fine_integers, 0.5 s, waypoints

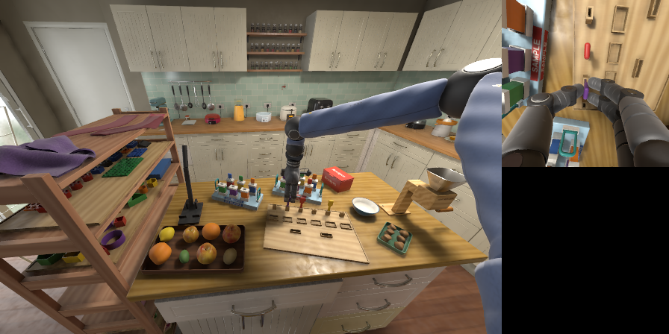R 777 -261 96, -4 0 -100, -97 26 4, 4, tips 0 -13 177, 15 13 178, -15 14 179. Base. Head -5 30. Camera 147 -14 641, 86 -8 -50, -9 -100 0
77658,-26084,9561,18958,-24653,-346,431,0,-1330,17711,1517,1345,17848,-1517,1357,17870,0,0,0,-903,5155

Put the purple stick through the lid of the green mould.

78169,-24815,15534,18908,-24705,-361,0,0,-253,17249,1517,564,17481,-1517,573,17480,0,0,-4,-878,5155
